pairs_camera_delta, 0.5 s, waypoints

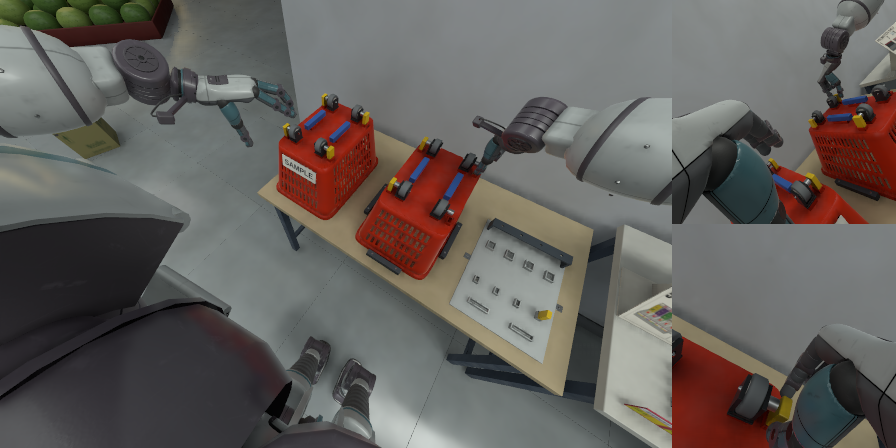R 465 -187 708, -1 48 88, 64 -68 37, 18, tips 22 32 153, 23 85 155, 9 55 83. L -179 -259 594, 40 32 86, -85 49 21, 119, tips 21 14 152, 30 -130 154, 6 -130 154. Base. Camera 808, 0 -49 -87

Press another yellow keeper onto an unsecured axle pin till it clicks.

R: position x=+0 y=-17 z=-31 rotation rx=+0.1 ry=+0.1 rz=-0.1 grip=+1 thumb thumb_x=+0 thumb_y=+0 thumb_z=+0 index index_x=+0 index_y=+0 index_z=+0 middle middle_x=+0 middle_y=+0 middle_z=+6 | L: position x=+0 y=+0 z=+0 rotation rx=-0.1 ry=-0.2 rz=+0.0 index index_x=+0 index_y=+0 index_z=+0 middle middle_x=+0 middle_y=+0 middle_z=+0 | base forward=+0 left=+0 turn_left=+0.0
